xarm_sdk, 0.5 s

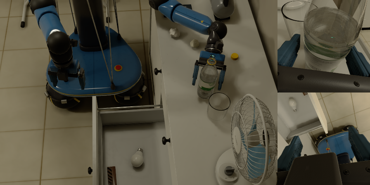R 680 -28 944, 0 0 -100, -19 -98 0, 94. L 685 491 894, 88 -29 -37, -31 -95 0, 88. Camera 1577 178 2143, -57 3 -82, 7 100 -1
right.set_servo_cartesian([679.7, -27.6, 944.3, -179.9, 0.0, -11.1])
right.set_gripper_position(850)
left.set_servo_cartesian([684.5, 491.1, 894.5, -179.4, -68.0, -18.6])
left.set_gripper_position(795)

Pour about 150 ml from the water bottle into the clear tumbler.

left.set_servo_cartesian([684.8, 491.2, 894.6, -179.3, -68.0, -18.6])
left.set_gripper_position(513)
